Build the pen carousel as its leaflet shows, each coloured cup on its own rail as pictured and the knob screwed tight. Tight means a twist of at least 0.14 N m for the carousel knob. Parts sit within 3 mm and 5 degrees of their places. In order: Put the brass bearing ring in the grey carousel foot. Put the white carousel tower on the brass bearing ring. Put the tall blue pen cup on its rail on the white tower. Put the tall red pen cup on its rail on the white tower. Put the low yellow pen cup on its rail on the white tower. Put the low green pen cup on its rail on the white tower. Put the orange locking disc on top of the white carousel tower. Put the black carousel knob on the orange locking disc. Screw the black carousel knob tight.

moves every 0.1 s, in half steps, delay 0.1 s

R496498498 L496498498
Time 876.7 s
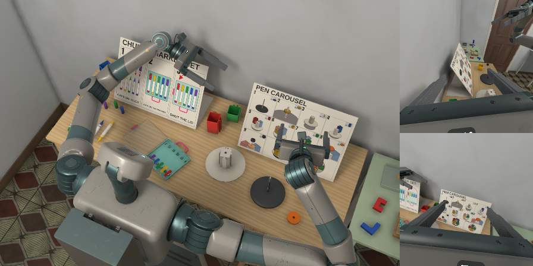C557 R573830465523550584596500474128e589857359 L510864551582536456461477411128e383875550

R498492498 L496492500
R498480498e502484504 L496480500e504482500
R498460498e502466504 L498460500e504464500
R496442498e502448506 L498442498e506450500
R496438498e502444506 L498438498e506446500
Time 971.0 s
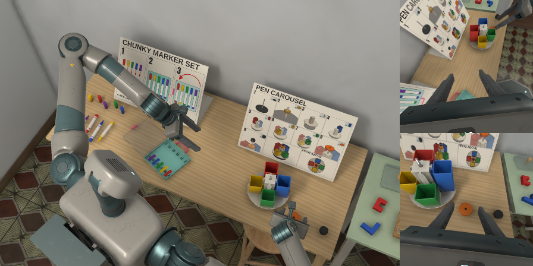C557 R574930434529578556589500454074e567861314 L485890500555584498497500400078e378810544

L440502630501492490500e367538480
L444502630501494490497e381540477
L448504631501494490500e397540476
L452504629501494490500e418532476
L462506610501494492500
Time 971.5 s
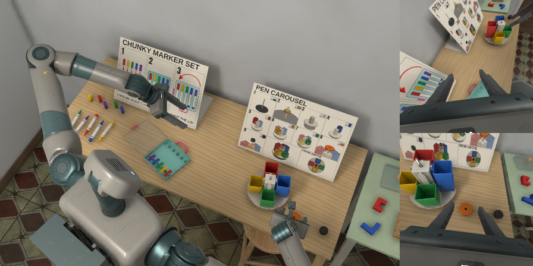C557 R574930434529578556589500454074e567861314 L473891528561579500501500400080e349818540

L472502586501496492500
L484500551
hold
L498498506502498500500
hold
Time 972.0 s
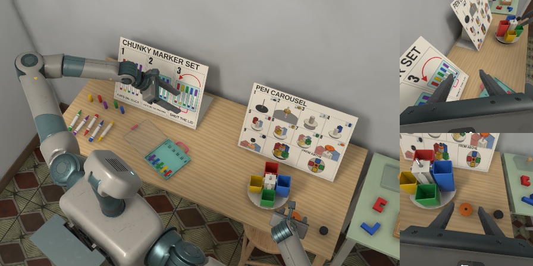C557 R574930434529578556589500454074e567861314 L467892545565576502503500400080e340822537

hold
hold
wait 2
R500500496 L500498498
Re502494502
hold
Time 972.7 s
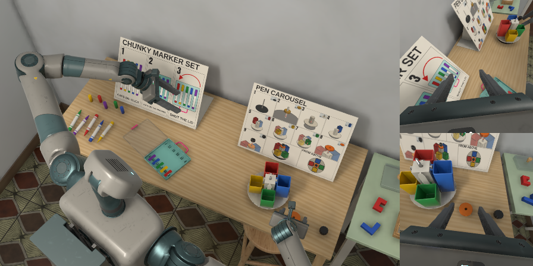C557 R574930434529578556589500454074e567861314 L467892545564576503504500400080e341822537

hold
L498500498
hold
hold
R502512506
R505528512
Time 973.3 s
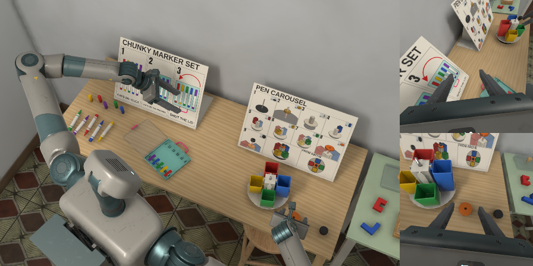C557 R574930434529578556589500454074e567860314 L467892545564576503504500400080e341822537

R507540517
R509544517502498498500
R507540517
R507534515
R503522508500500500500
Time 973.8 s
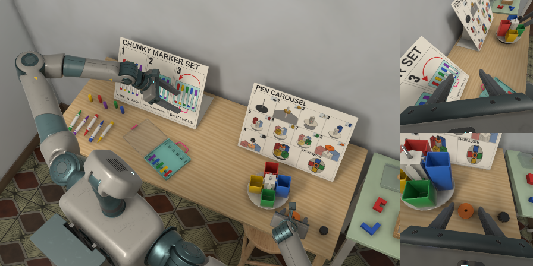C557 R576938437529577557589500455074e567865317 L467892545564576503504500400080e341822537

hold
hold
hold
R498498498500500500460
R498498498500500500460
R498498498500500500460
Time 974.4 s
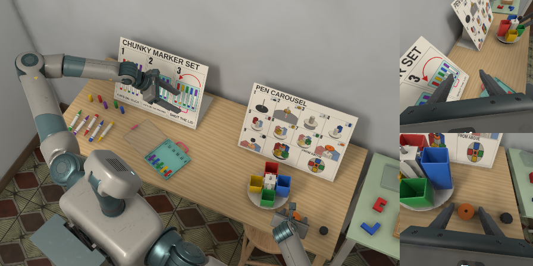C557 R576941438529577556589500455065e567867318 L467892545564576503504500400080e341822537

R500498498500500500490
R500498498500500500490
R500498500500500500490
hold
R498498500
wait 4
R495476490
R489450481
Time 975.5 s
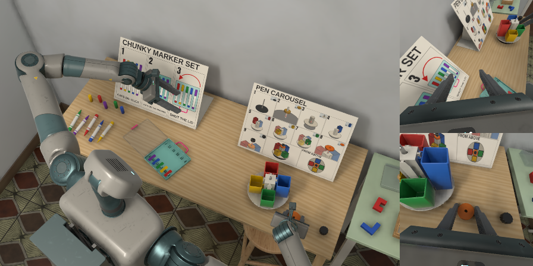C557 R576941438529577556589500455050e567867318 L467892545564576503504500400080e341822537

R486422477500496500500
R481406483500492500500
R476392498500482500500e507440486
R471382518500474500500e510448495
R463378533500464500500e513456509
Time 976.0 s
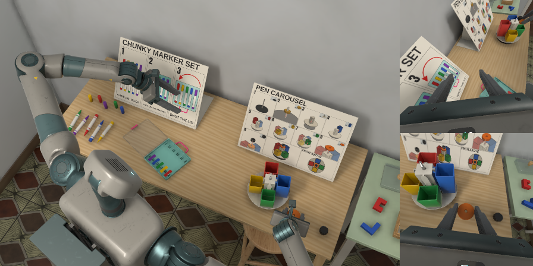C557 R573926435527577557591500458050e568859313 L467892545564576503504500400080e341822537

R457384545500460500500e516470521
R450400552500456500500e521478538
R446420558500454500500
R444444558500454502500
R444464558500454502500
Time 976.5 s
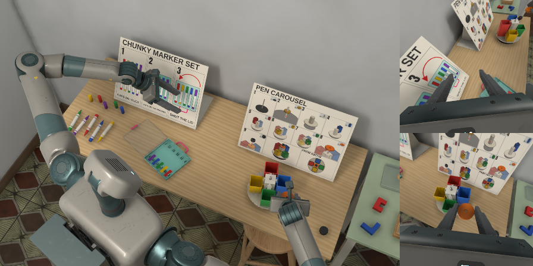C557 R565903444510578562599499485050e571852318 L467892545564576503504500400080e341822537

R450484549500460500500
R459498539500468500500
R474508524502480500500
R485514513502488500500
R494512504
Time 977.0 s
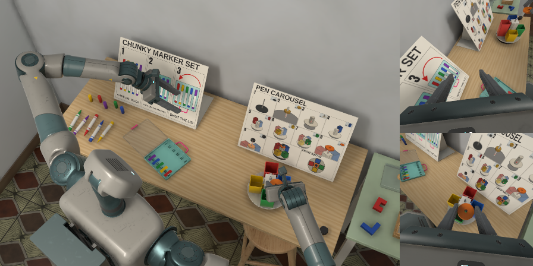C557 R555900454492578562599500513050e575854329 L467892545564576503504500400080e341822537

R496508500
hold
hold
hold
hold
R500498498
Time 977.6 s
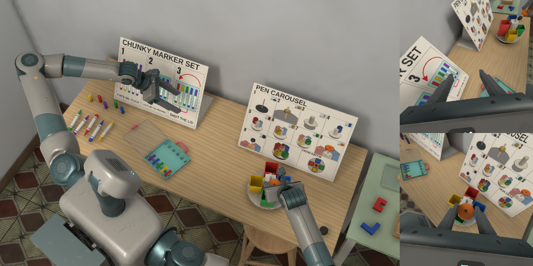C557 R554902455491577563599500515050e575855329 L467892545564576503504500400080e341822537

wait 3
R497498520
R493498542
R489498561
R491502564
R493508548
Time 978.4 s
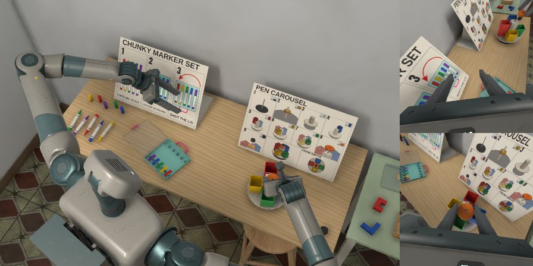C557 R554902462491578562599500515050e576857335 L467892545564576503504500400080e341822537

R494512526
R497510508
hold
hold
hold
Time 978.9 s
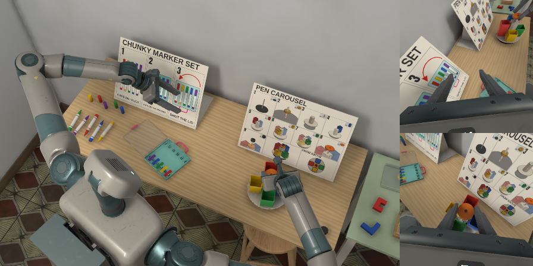C557 R553904467491577563599500515050e577860342 L467892545564576503504500400080e341822537

R498500498
R498502498
R498506498
R498510498
R498512500
R500512500
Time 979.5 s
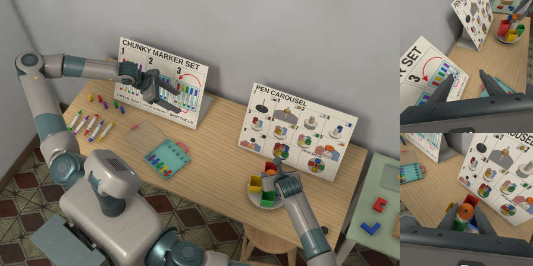C557 R553905467491577563599500515050e576860342 L467892545564576503504500400080e341822537

R500512498
R500512498
R498512498
hold
hold
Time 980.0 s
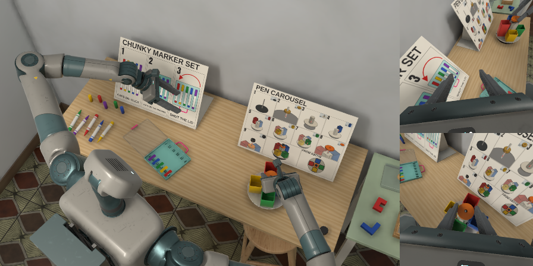C557 R553908467491577563599500515050e576862342 L467892545564576503504500400080e341822537

R498498498
hold
hold
hold
hold
hold
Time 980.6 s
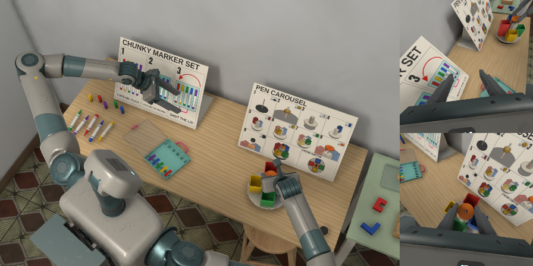C557 R553908467491578563599500515050e576862342 L467892545564576503504500400080e341822537

R500500502
R498500504
R496500502
R494500500
R494500496
R496500494
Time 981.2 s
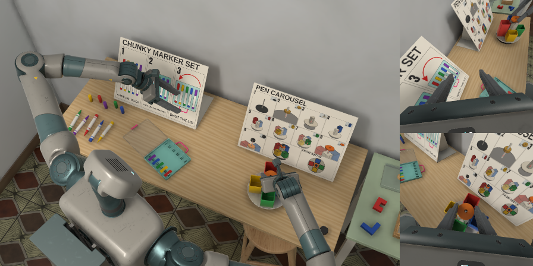C557 R553908467491578562599500515050e576862342 L467892545564576503504500400080e341822537

R501500492
R503500492
R506500496
R508500499
R508500503
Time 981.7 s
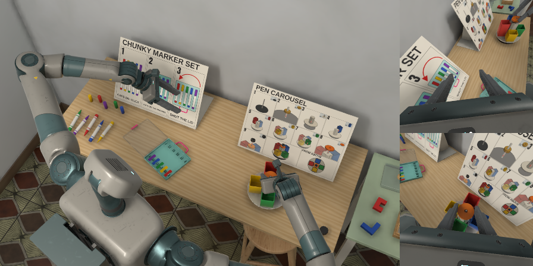C557 R553908467491577563599500515050e576862341 L467892545564576503504500400080e341822537

R506500504
R504500506
R502500506
R500500502
R500500498
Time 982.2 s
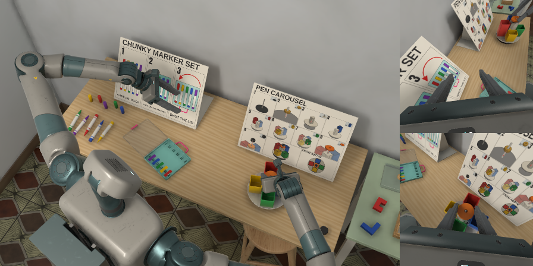C557 R553908467490578562599500515050e576862342 L467892545564576503504500400080e341822537

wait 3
R500500498
hold
R498500496
R500500496
hold
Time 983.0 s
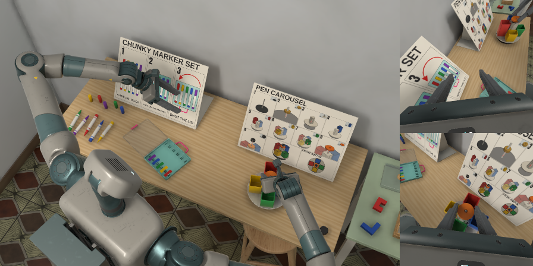C557 R553908467491577563599500515050e576862341 L467892545564576503504500400080e341822537

R502498498
hold
hold
R504498500
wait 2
R504498502
hold
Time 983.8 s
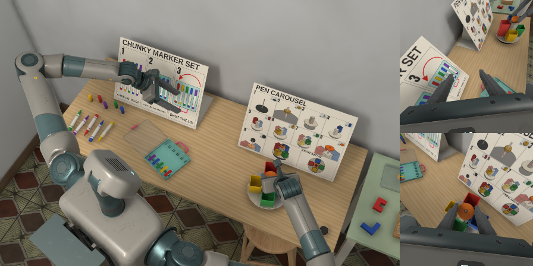C557 R553908467490578562599500515050e576862341 L467892545564576503504500400080e341822537

R502498502
R500498500500500500500
hold
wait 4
R502506502
R502512502
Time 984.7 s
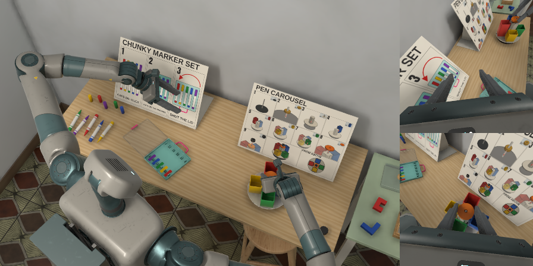C557 R553908467490578562599501515050e576862342 L467892545564576503504500400080e341822537

R502512502
R502506502502502498500
R502502502
hold
hold
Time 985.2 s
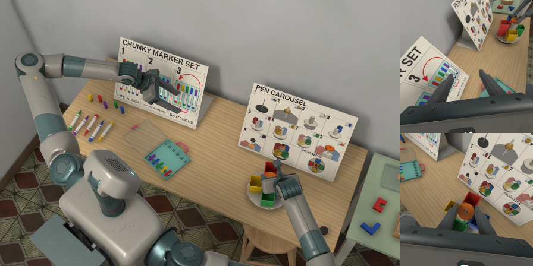C557 R553910467490578562599501515050e576863342 L467892545564576503504500400080e341822537

R500498498500500500500
hold
hold
hold
R498498498
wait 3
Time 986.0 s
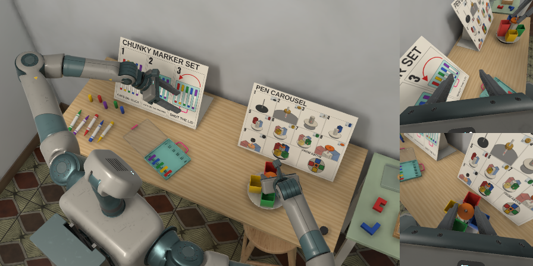C557 R553910467491578562599500515050e576863342 L467892545564576503504500400080e341822537

R498498498500500500520
hold
hold
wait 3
R503472492
R507446482498498500500
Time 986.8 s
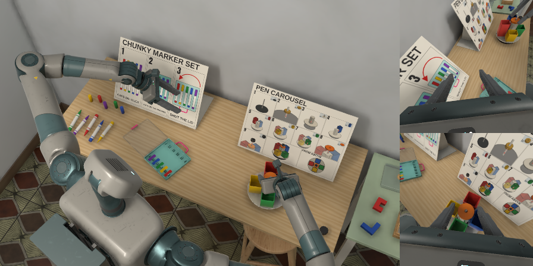C557 R553910467491578562599500515070e576863342 L467892545564576503504500400080e341822537

R520422469492492497500
R531416456482484495503
R550428444473478492500
R563448434467472492491
R574478423465470491500
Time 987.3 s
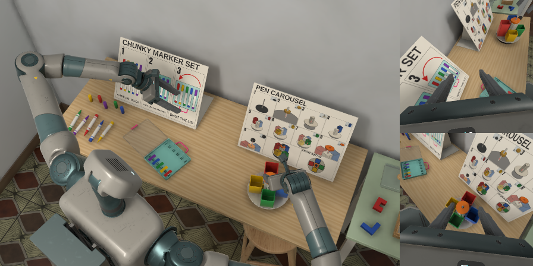C557 R558896460489583555598499521073e577854340 L467892545564576503504500400080e341822537

R582504418463470489486
R589532412465470487500
R591554412465470485497
R591572412467472484500e500500500
R588584416469474484500e498506496
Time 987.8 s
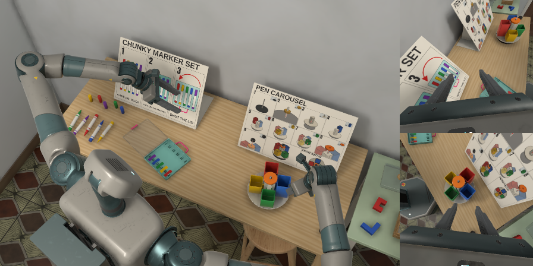C557 R575898444486594530591500542056e578849340 L467892545564576503504500400080e341822537

R584594422473476484500e498512498
R579600428475478484500
R571600435477480484500
R562594444481482485500
R549582455485486487500
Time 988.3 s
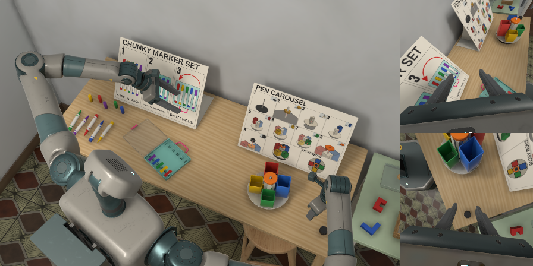C557 R593917428493599509582501558056e578852339 L467892545564576503504500400080e341822537

R539566465489488489500
R526546476493492491500
R515528483494496494500
R507514492
hold
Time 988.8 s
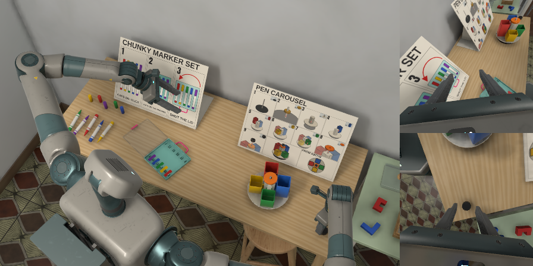C557 R601931421499600500577500564056e577855339 L467892545564576503504500400080e341822537

hold
hold
R498498498
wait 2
R498518500500498500500
R498536500
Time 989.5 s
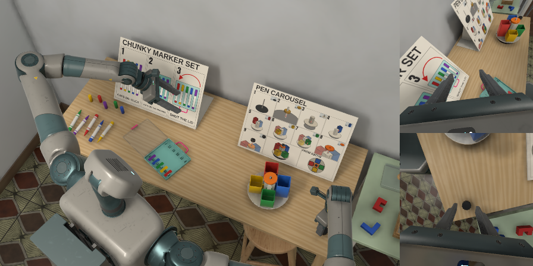C557 R601932421500600500577500564056e577856340 L467892545564576503504500400080e341822537

R498550500
R498546500502498500500
R500532500
hold
hold
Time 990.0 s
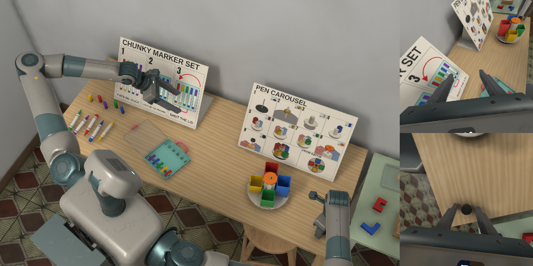C557 R601941421500600500576500565056e576859340 L467892545564576503504500400080e341822537

R498498500500500500500
R498498498500500500460
R498498498500500500460
R498498498500500500460
R498498500500500500490
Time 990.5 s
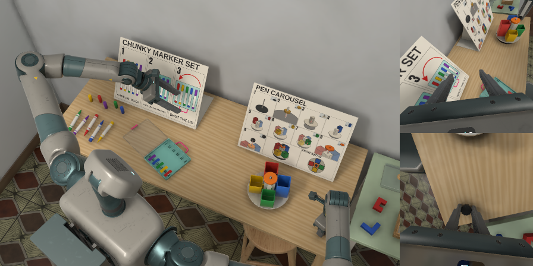C557 R601941421500600500576500565030e576859340 L467892545564576503504500400080e341822537

R498498500500500500490
R498498500500500500490
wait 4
R498468500500498500500
R496438504500494500500
R485404515500484500500
R472386526500474500500
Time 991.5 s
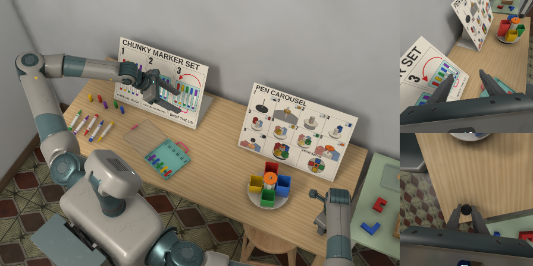C557 R601935422500600500574500567030e577858340 L467892545564576503504500400080e341822537

R459380539500464500500
R452382549498458500500e513458543
R444392558498456500500
R437404564498454500500
R431420569500454502500
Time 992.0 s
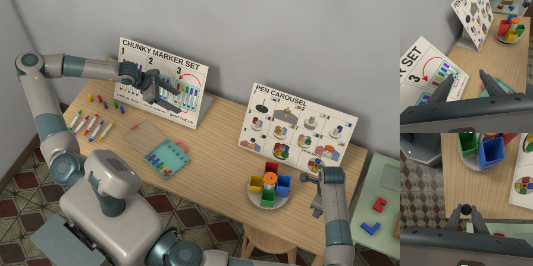C557 R592912431501600500554500584030e579850345 L467892545564576503504500400080e341822537

R428434573500452502500
R426448577500452502500
R424460579500452500500
R424474579500454500500
R424484579500454500500
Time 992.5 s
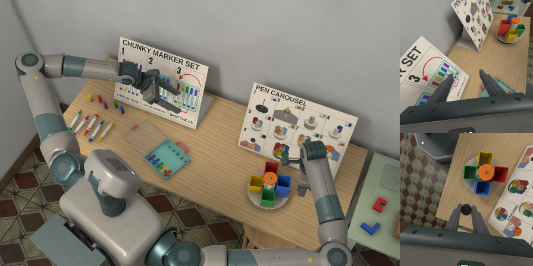C557 R577900447500600500522500598030e580846361 L467892545564576503504500400080e341822537

R426494577500454500500
R428502573500456500500
R439508562502462500500
R450512549502468500500
R468514530502480500500
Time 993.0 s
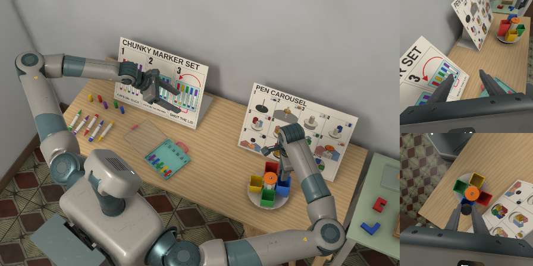C557 R562899463500600499490501600030e578846379 L467892545564576503504500400080e341822537

R483514515500488500500
R494512504
R498508500
hold
hold
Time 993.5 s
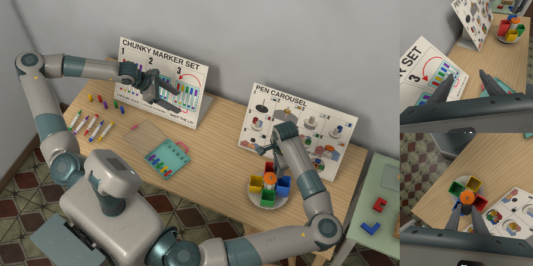C557 R559902466500600499483501599030e577848384 L467892545564576503504500400080e340822537

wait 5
R500498496
hold
hold
hold
R480498493
R461500489502500500500
R459508489
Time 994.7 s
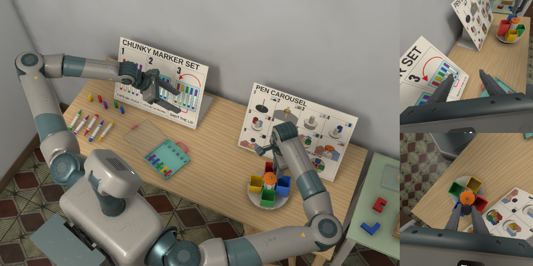C557 R558902465500600499483501599030e577848384 L467892545564576503504500400080e340822537

R471514492502500502500e500504498
Re500504498
R496506496
hold
hold
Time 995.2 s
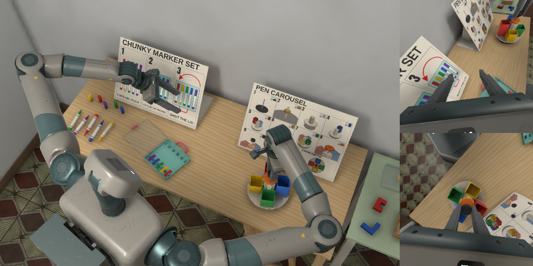C557 R553904464499600500483500599030e577849383 L467892545564576503504500400080e340822537

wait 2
R498502500
R498508500
R498510500
R500512498
R500498498
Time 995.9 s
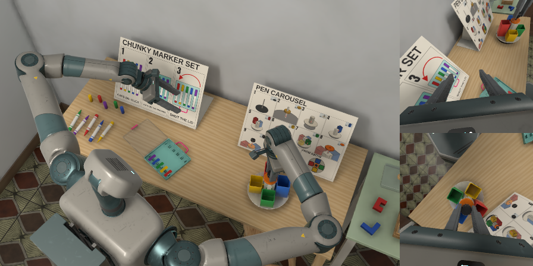C557 R553906464500600500483500599030e577849383 L467892545564576503504500400080e340822537

hold
hold
hold
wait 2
R496500498
R492502497
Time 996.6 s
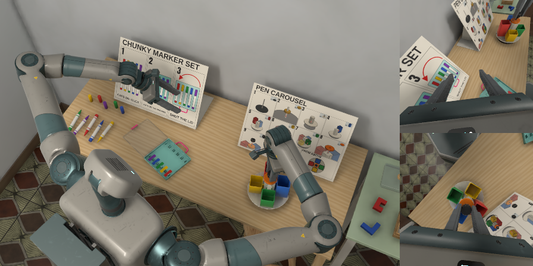C557 R553906465500600500483500599030e577849383 L467892545564576503504500400080e341822537

R494502494
R501500492
R505498492
R506498494
R508498499
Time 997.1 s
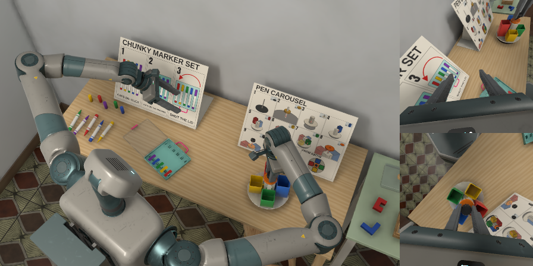C557 R553906464499600501483499599030e577850383 L467892545564576503504500400080e340822537

R510498501
R508498505
R506498506
R502498506
R498498504
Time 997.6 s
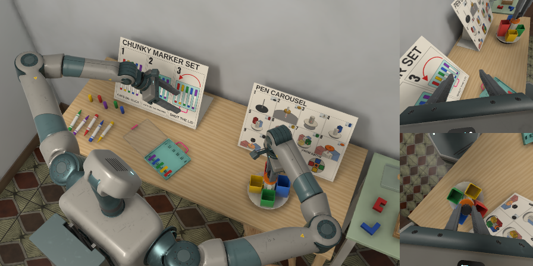C557 R553906465498600500483500599030e577850384 L467892545564576503504500400080e341822537

R496498502
R496498498
R498498496
R502498496
hold
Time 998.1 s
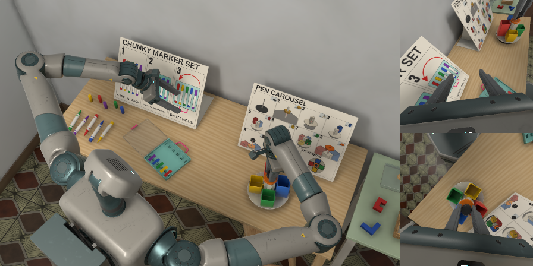C557 R553906465500600500483500599030e577850384 L467892545564576503504500400080e341822537

hold
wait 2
R502502498
R502506498
R502510498
R502510498
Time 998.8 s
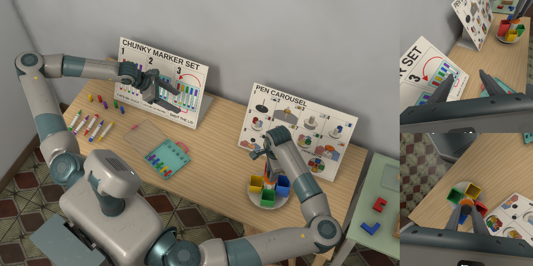C557 R553906465499600500483500599030e577850383 L467892545564576503504500400080e340822537

hold
R502498498
hold
hold
hold
hold
